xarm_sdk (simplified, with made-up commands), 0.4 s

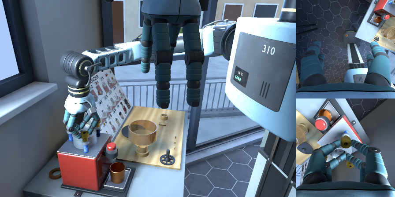R 560 -166 226, 5 -9 -99, 86 50 0, 18, tips 19 -16 130, 19 18 131, -19 5 126, -19 -5 126. L 383 153 506, 0 0 -100, 0 -100 0, 112, tips 19 66 131, 19 -66 131, -19 -66 131, -19 66 131. Base. Camera 460 435 605, -17 -89 -42, -98 17 3
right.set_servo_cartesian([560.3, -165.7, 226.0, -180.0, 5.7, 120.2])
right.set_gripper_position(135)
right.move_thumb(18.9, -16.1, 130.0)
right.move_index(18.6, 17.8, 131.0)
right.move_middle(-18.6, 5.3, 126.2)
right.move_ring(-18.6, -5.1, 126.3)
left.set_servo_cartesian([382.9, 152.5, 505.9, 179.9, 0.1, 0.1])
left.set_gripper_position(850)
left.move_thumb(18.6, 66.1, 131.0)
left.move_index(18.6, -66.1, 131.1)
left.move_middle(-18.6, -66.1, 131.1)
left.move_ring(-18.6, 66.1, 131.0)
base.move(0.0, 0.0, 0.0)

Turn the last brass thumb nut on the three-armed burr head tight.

right.set_servo_cartesian([544.1, -166.5, 226.3, -180.0, 5.7, 68.2])
right.set_gripper_position(21)
right.move_thumb(19.0, 3.4, 120.8)
right.move_index(18.6, -15.2, 114.0)
right.move_middle(-18.6, -12.2, 115.5)
right.move_ring(-18.6, 12.5, 115.6)
left.set_servo_cartesian([382.7, 152.6, 506.0, 179.9, 0.0, 0.1])
